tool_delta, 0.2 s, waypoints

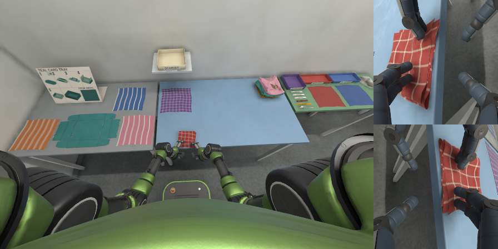R 46 975 314, -53 66 54, -2 -64 77, 59, tips 0 -39 146, 12 38 147, -12 37 147. L -31 980 325, 50 67 55, 2 62 -78, 77, tips 0 47 146, 12 -46 147, -12 -46 147. Base. Camera 1733, 0 88 48, 100 0 0

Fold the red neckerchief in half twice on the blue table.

R503505494500500500502t500498500i500501500m500500500 L503495495500500500501t500500500i500500500m500500500 B500500500
